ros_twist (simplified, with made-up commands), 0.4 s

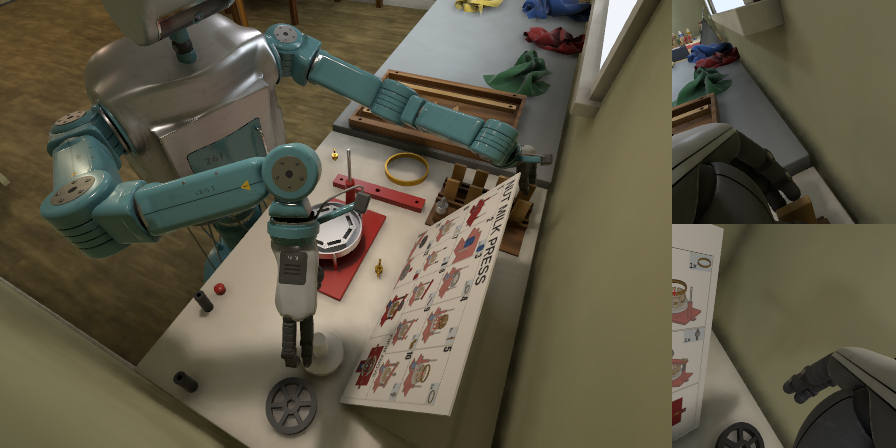R 658 -148 996, 0 0 -100, 64 -77 0, 96, tips 15 -12 123, 21 105 125, 4 106 125. L 706 464 862, 42 14 -90, 32 -95 0, 19, tips 15 -30 124, 22 -64 126, 4 -64 125. Base. Camera 862 -243 1482, -49 39 -78, 68 73 -6

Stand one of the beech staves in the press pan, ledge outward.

right_twist: {linear: {x: 0.000, y: 0.000, z: 0.000}, angular: {x: 0.00, y: 0.00, z: 0.00}}
right_gripper: {position: 0.096}
right_thumb: {thumb_x: 0.000, thumb_y: 0.000, thumb_z: 0.000}
right_index: {index_x: 0.000, index_y: 0.000, index_z: 0.000}
right_middle: {middle_x: 0.000, middle_y: 0.000, middle_z: 0.000}
left_twist: {linear: {x: 0.000, y: 0.000, z: 0.000}, angular: {x: 0.00, y: 0.00, z: 0.00}}
left_gripper: {position: 0.004}
left_thumb: {thumb_x: 0.000, thumb_y: -0.014, thumb_z: 0.000}
left_index: {index_x: -0.001, index_y: 0.020, index_z: 0.000}
left_middle: {middle_x: 0.000, middle_y: 0.017, middle_z: 0.000}
cmd_vel: {linear: {x: 0.000, y: 0.000}, angular: {z: 0.000}}
